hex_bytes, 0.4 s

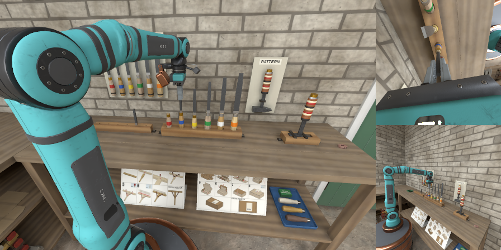R -41 289 796, 0 100 0, -10 0 -100, 11. Camera 507, -1 49 87, 100 1 0

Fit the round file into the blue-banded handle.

7FA7FC888800800800FFF
